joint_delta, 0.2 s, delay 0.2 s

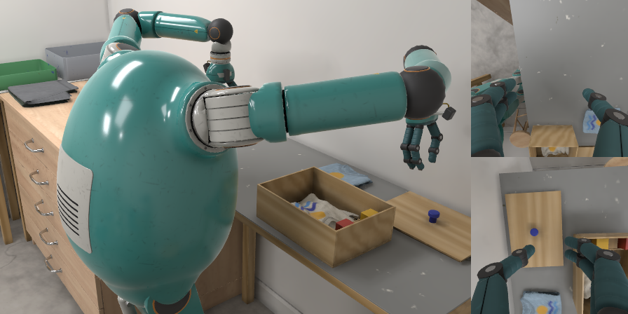R joints 93 62 -78 82 89 -96 -141, 531 -312 191, 0 -22 -97, -100 0 0, 46, tips 0 -32 145, 12 31 146, -12 32 147. L joints 80 84 -61 129 -79 89 59, 340 263 197, 0 1 -100, 100 -8 0, 105, tips 0 62 146, 12 -60 147, -12 -61 147. Torso joints 486. Base. Camera -504 -937 677, 55 73 -40, 80 -60 1

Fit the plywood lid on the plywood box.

R465473512407505548426494t500502500i500498501m500497501 L500500500500500500500501t500500500i500499500m500500500 B500500500
